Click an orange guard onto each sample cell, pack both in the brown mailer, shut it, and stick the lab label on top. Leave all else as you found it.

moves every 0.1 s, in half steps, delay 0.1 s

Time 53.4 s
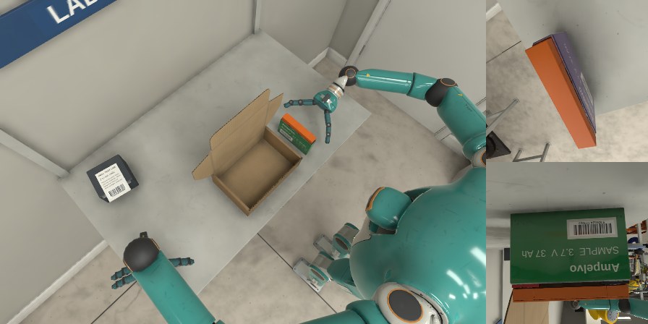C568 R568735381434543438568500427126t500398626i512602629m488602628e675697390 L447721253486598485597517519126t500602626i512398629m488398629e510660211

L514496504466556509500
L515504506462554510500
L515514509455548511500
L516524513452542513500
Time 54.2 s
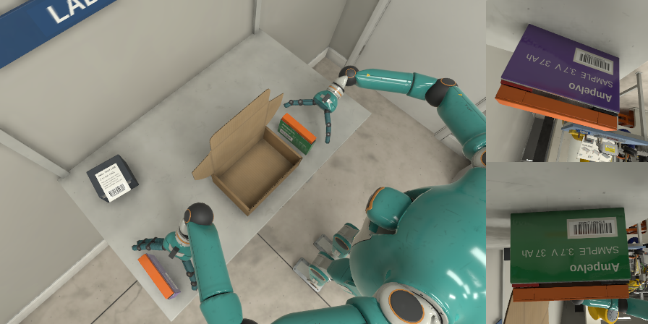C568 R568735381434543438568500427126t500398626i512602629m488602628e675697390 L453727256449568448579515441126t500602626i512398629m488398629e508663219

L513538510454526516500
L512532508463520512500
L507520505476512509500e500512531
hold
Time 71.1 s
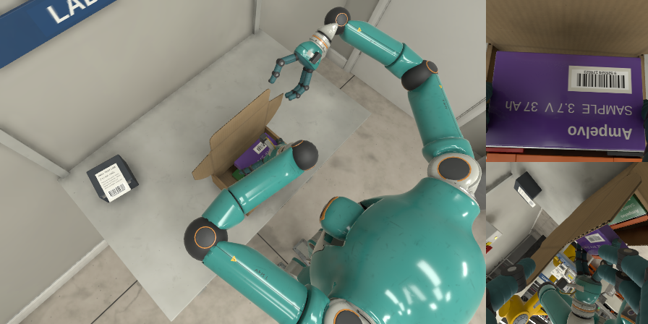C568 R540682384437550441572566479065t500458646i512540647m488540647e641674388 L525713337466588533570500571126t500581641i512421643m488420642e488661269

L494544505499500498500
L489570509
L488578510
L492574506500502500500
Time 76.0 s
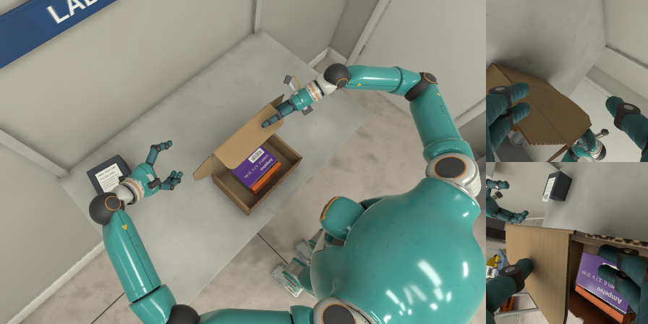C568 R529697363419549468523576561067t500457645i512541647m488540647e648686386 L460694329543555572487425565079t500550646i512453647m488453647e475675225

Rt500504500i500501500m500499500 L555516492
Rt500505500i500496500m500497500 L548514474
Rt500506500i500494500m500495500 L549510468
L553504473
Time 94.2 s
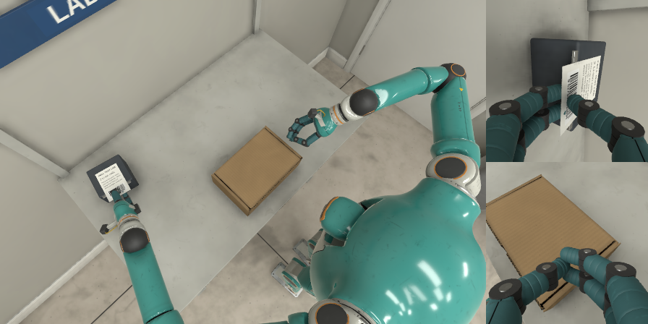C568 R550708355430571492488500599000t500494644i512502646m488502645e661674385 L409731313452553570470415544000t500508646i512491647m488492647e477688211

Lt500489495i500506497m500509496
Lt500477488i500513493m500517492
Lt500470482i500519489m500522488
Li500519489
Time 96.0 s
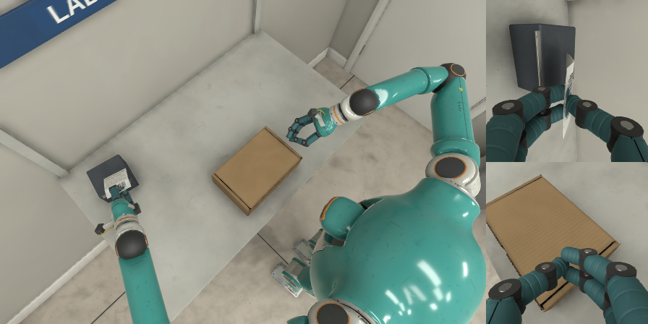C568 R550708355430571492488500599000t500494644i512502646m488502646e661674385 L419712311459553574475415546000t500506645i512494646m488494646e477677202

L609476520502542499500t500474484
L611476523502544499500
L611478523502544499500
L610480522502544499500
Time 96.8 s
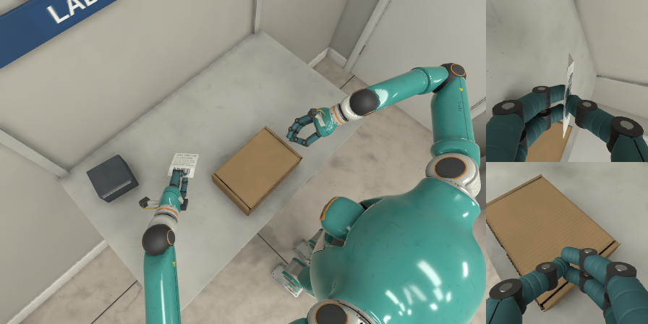C568 R550708355430571492488500599000t500494644i512502646m488502646e661674385 L467703320510551585505414551000t500506645i512494646m488494646e479675197

L604506524502542499500
L603510523500540500500
L604512524500540500500
L603512525502540499500
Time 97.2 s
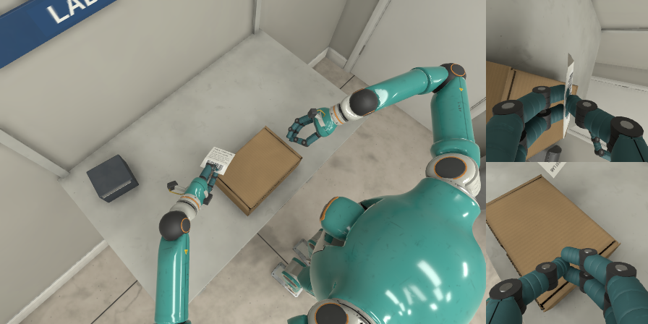C568 R550708355430571492488500599000t500494644i512502646m488502646e661674385 L490705325535551579521414547000t500506645i512494646m488494646e477681204

L601514524502540499500
L597512522500538500500
L582510519500532500500
L563508514500524500500
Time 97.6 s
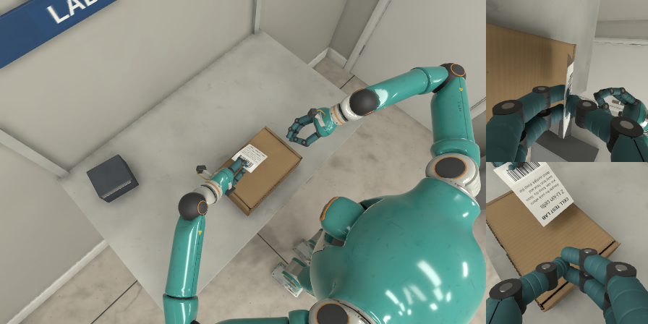C568 R550708355430571492488500599000t500494644i512502646m488502646e661674385 L512707330556550566533414538000t500506645i512494646m488494646e477688216

L535504508502514499500
hold
L500500500500500500500
hold
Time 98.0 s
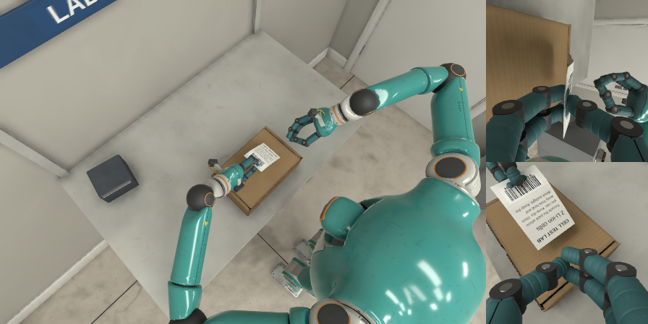C568 R550708355430571492488500599000t500494644i512502646m488502646e661674385 L518708331562550561535413535000t500506645i512494646m488494646e477691222

hold
L499520498
R497502497 L497540497500502500500t500475484m500523487e505514493
R482506487 L495550494e505520491
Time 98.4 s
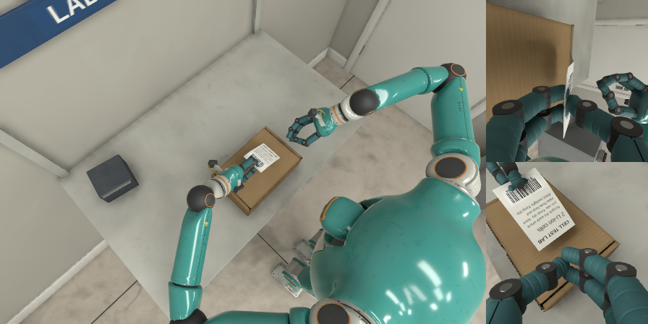C568 R550708355430571492488500599000t500494644i512502646m488502646e661674385 L518711331561550561536413535000t500506645i512494646m488494646e477692222

R466510476 L494546492t500481489i500515492m500517491
R452516466500502503500 L491542489t500493497i500505498m500506498
R449516462 L490530490t500501500i500499500m500499500
R447516460 L492518493t500502500i500498500m500498500
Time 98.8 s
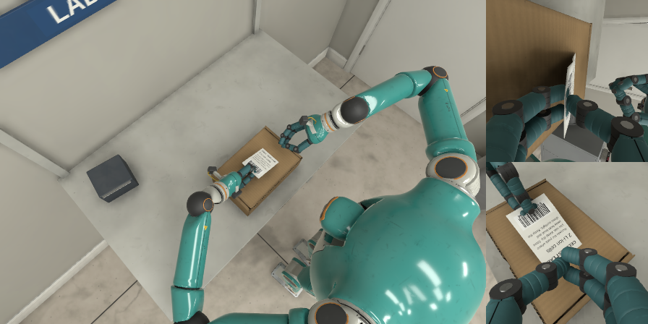C568 R542711350429570492489500599000t500494644i512502646m488502646e652679386 L516720329562550561536413535000t500507645i512494646m488494647e478696220

R449518462 Lt500503500i500497500m500497500
R450520463 Lt500504500i500496500m500496500
R457524468 Lt500508500i500491500m500492500
R469528474 Li500490500
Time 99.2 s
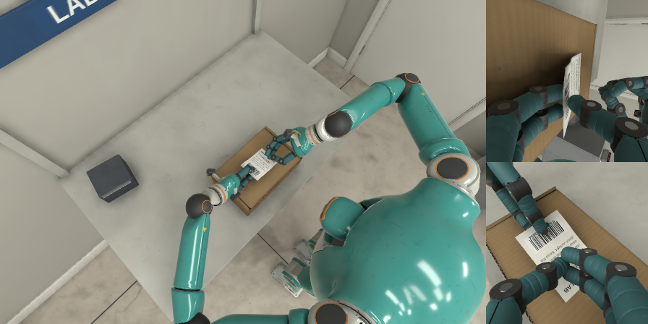C568 R531715341429570492489500599000t500494644i512502646m488502646e636687386 L516722329562550561536413535003t500510645i512490646m488490647e479697219

R478532482 Lt500505500i500490500
R487532487 Li500493501
R491532492 Li500495501
R496530495
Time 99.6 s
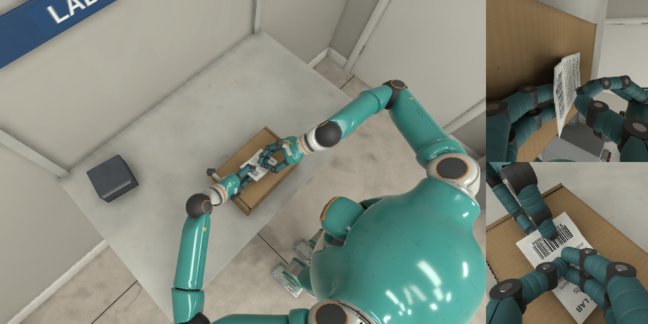C568 R527722338429570492489500599000t500494644i512502646m488502646e629692384 L516722329562550561536413535016t500516645i512482646m488484647e479697219

R497526497 Li500497501
R500516500
Li500501500
Li500504500
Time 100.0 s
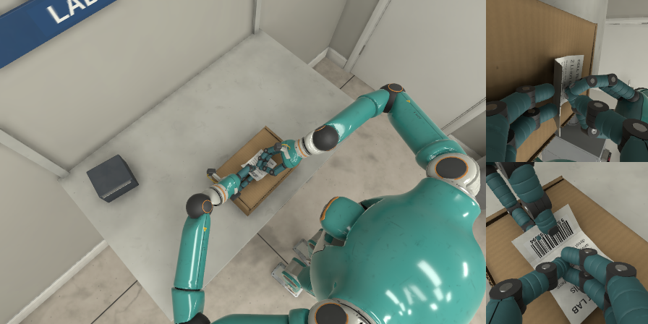C568 R526726337429570492489500599000t500494644i512502646m488501645e629696383 L516722329562550561536413535019t500517645i512479647m488483647e479697219

Li500505500m500502499
L496498498t500503500i500502500m500500499
L484494487
R499504498 L470492473t500505500i500497500m500497499
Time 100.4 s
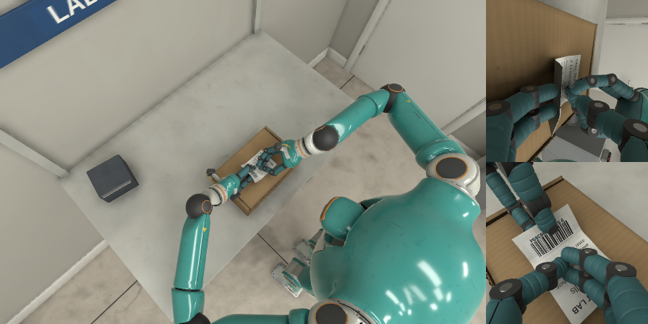C568 R526726337429570492489500599000t500494644i512502646m488501645e629696383 L516722328562550561536413535019t500518645i512483647m488482647e479697219

R486506486 L459486459t500505500i500495500m500496499
R472504471e457504491 L451478452m500496499
R463504463 L441466442t500509500i500490500m500490500
R460506463 L436460433500498500500t500504500i500496499m500496500
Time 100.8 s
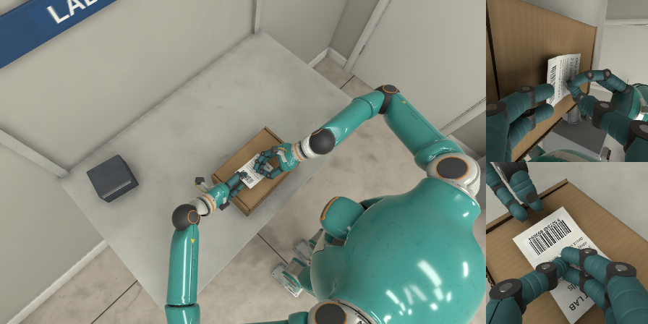C568 R523726334429570493489500599000t500494644i512502646m488502645e625696382 L507718319562550561536413535028t500523645i512478647m488478646e479694211

R467506468 L435454426500492500500t500511500i500489499m500490500
R478506479 L440450420500484500500t500504500i500496500m500497500
R507506505 L447444412500476500500t500511500i500489500m500489500
R531506529 L454442408500472497500t500503500i500496500m500496500e538412395
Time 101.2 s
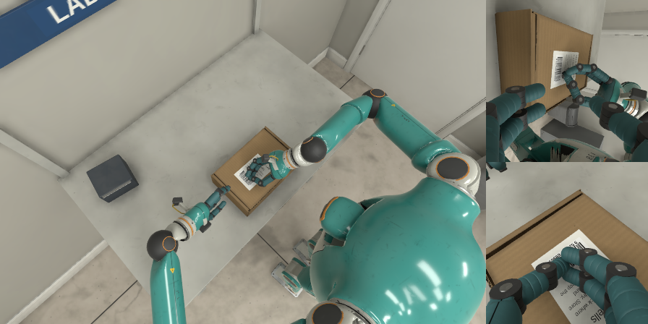C568 R517726328429570492489500599000t500494644i512502646m488502645e616698379 L493708303556550566533414538045t500532645i512469646m488470646e480685195

R543506540m500501501 L462448418500474497500t500511500i500489500m500489500e546404404
R540506540m500502501 L468452428500476500500t500511500i500489500m500489500e549384427
R537506537t500500499 L474462439500480500500t500507500i500493500m500493500e556358458
R538506538i500498500m500502501 L480464452500486500500t500507500i500492500m500492500e555336492
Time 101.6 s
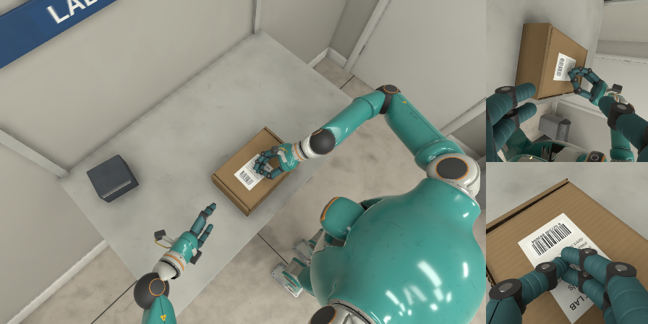C568 R525726335429570492489500599000t500493644i512502646m488501645e626696382 L485696286542550576525413543068t500544646i512458647m488458647e490664175

R537504537i500499500m500502501 L487480467499488498500e548360521
R533484535t500492502i500509502m500512503 L488482482t500504500e532416518
R529460530t500473503i500527503m500530504
R543444532500492500500t500464502i500541501m500542502 L497500497502500499500
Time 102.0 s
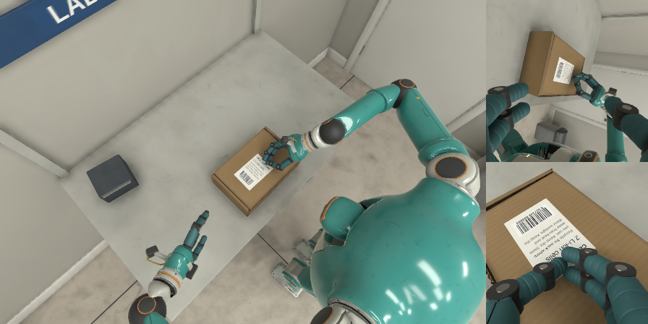C568 R532724343429570492489500599000t500489645i512505647m488506647e637692385 L482692280536550579521414546079t500548646i512453647m488453647e500636176

R566442544500484500500t500467500i500532500m500532500
R582448554500478500500t500479498i500525498m500524498
R587454561500478500500
R587454561499478498500
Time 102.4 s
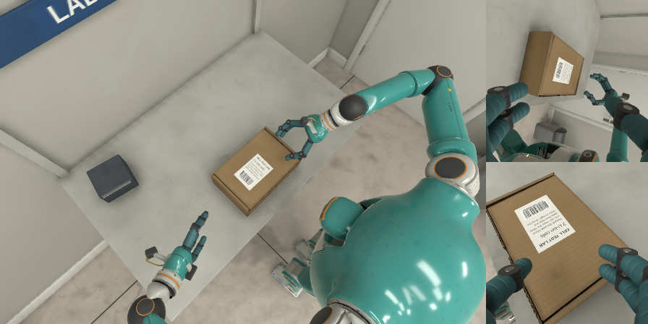C568 R547712353431570484478500597074t500453646i512543648m488544648e655678386 L482692279536550579521413545079t500549645i512452647m488453647e500636176

R587454561499476498500t500499500m500502499
R586454559500476500500
R582458557500478500500
R569464547500482500500
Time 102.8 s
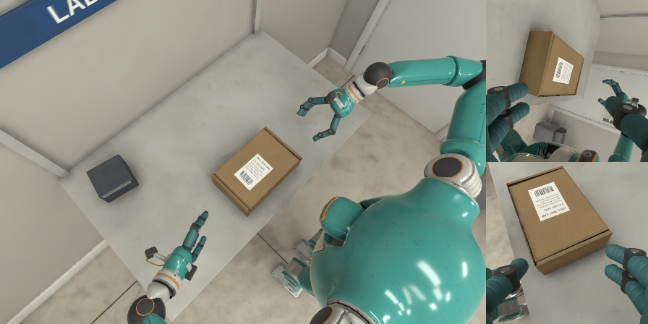C568 R566702366434570474462499593080t500451645i512548647m488548646e677663379 L482692279536550579521413545079t500549645i512452647m488453647e500636176

R552472535500484500500
R528484519
hold
hold
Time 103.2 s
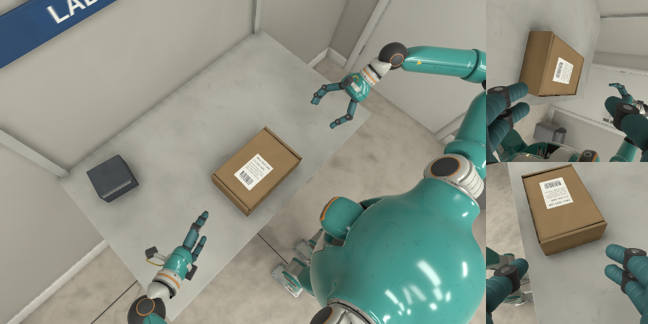C568 R575697372436570468454499589080t500451645i512548647m488548646e685656373 L482692279536550579521413545079t500549645i512452647m488453647e500636176

R500502500
hold
hold
hold
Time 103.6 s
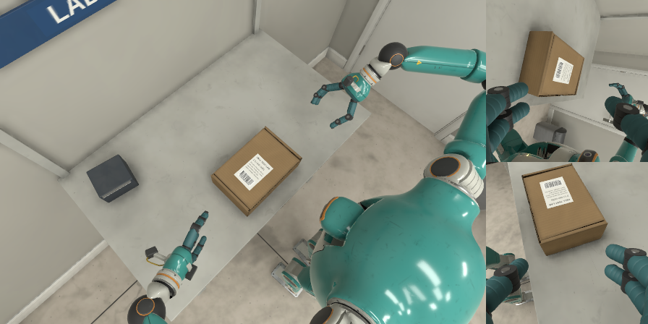C568 R575697372437570468454499589080t500451645i512548647m488548646e685656373 L482692279536550579521413545079t500549645i512452647m488453647e500636176

hold
hold
hold
hold
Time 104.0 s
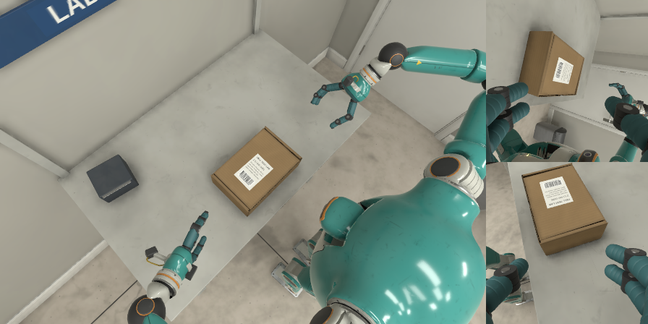C568 R575697372437570468454499589080t500451645i512548647m488548646e685656373 L482692279536550579521413545079t500549645i512452647m488453647e500636176

done
